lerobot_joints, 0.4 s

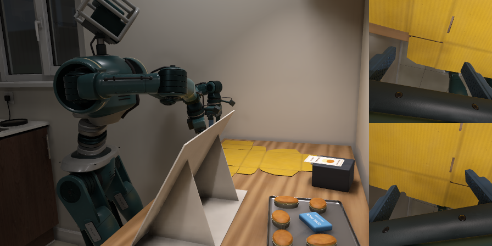R joints 92 8 -104 101 75 -61 88, 404 96 90, 20 27 -94, 20 -95 -23, 110. L joints 37 61 -34 107 72 -100 23, 421 344 81, 0 -5 -100, -17 -98 5, 110. Torso joints 438. Base. Camera 576 -1194 431, -19 96 -20, 98 19 -4
{"right_j1.pos": 92.0, "right_j2.pos": 7.8, "right_j3.pos": -104.3, "right_j4.pos": 101.1, "right_j5.pos": 75.2, "right_j6.pos": -61.2, "right_j7.pos": 88.0, "right_grip.pos": 100, "left_j1.pos": 36.6, "left_j2.pos": 60.6, "left_j3.pos": -34.2, "left_j4.pos": 106.5, "left_j5.pos": 71.6, "left_j6.pos": -100.2, "left_j7.pos": 22.5, "left_grip.pos": 100, "t1.pos": 438.5, "forward.pos": 0.0, "left.pos": 0.0, "turn_left.pos": 0.0}

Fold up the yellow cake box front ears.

{"right_j1.pos": 93.1, "right_j2.pos": 7.3, "right_j3.pos": -104.0, "right_j4.pos": 100.9, "right_j5.pos": 87.0, "right_j6.pos": -70.9, "right_j7.pos": 100.3, "right_grip.pos": 100, "left_j1.pos": 37.0, "left_j2.pos": 60.7, "left_j3.pos": -34.1, "left_j4.pos": 106.7, "left_j5.pos": 72.0, "left_j6.pos": -100.8, "left_j7.pos": 22.7, "left_grip.pos": 100, "t1.pos": 434.8, "forward.pos": 0.0, "left.pos": 0.0, "turn_left.pos": 0.0}
